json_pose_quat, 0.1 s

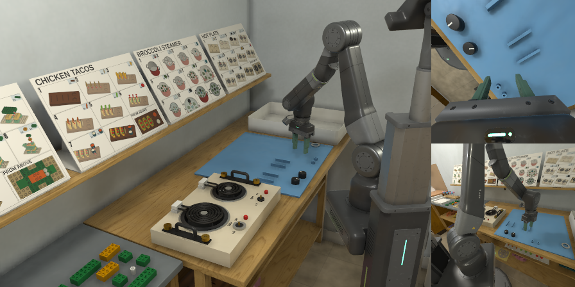R 430 169 94, -1 1 -100, 85 53 -1, 55. Base. Camera -1191 588 830, 92 -3 -39, -4 -100 -3
{"arm": {"position": [0.430, 0.169, 0.094], "rotation": [0.005, -0.484, -0.875, 0.000], "gripper": 0.055}, "base": [0.000, 0.000, 0.000]}

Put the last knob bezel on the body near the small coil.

{"arm": {"position": [0.485, 0.136, 0.093], "rotation": [0.000, -0.461, -0.887, 0.001], "gripper": 0.058}}
